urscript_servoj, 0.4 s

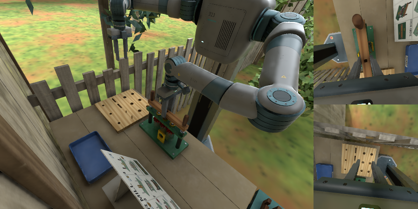R joints 84 75 -85 127 -92 90 -38, 450 -400 295, 0 0 -100, -100 0 0, 45. L joints 74 23 -93 116 72 -88 5, 471 35 171, 0 0 -100, 100 0 0, 32. Torso joints 873. Base. Camera 896 358 683, -55 -52 -66, -73 67 9
servoj([1.4665, 1.3078, -1.4762, 2.2203, -1.5995, 1.5776, -0.6628]) # right
rq_move(166) # right
servoj([1.2933, 0.3956, -1.6281, 2.0322, 1.2635, -1.5366, 0.0817]) # left
rq_move(192) # left
set_torso([0.873])
set_base([0.000, 0.000, 0.0000])

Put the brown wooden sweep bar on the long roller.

servoj([1.2804, 0.3946, -1.6363, 2.0234, 1.2473, -1.5274, 0.0771]) # left
rq_move(254) # left
set_base([0.000, 0.000, 0.0002])
